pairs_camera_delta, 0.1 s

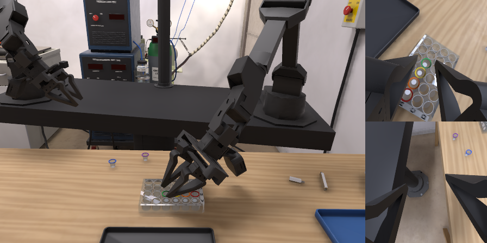R -297 -60 719, 61 70 37, 17 34 -92, 66. L -26 133 518, -64 76 9, -36 -40 84, 31. Camera 364, 3 -92 -40

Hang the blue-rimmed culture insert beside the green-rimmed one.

R: position x=+0 y=+0 z=+0 rotation rx=+0.0 ry=+0.0 rz=+0.1
